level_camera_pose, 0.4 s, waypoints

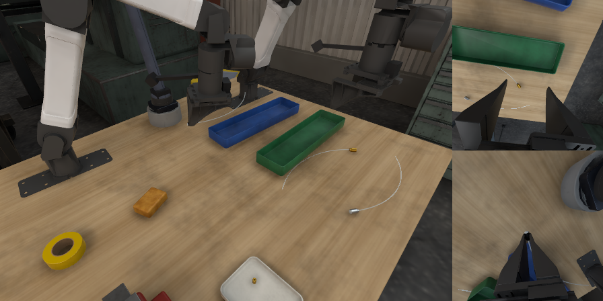R -100 332 574, -12 99 12, -27 -15 95, 9. L 278 284 576, -3 100 -1, 76 3 65, 75. Camera 1216, -2 60 80, 100 3 0
R475583394488599512473485595009 L569571394497600499576503565075

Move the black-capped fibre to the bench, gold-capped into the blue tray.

R458590390484598508458486589005
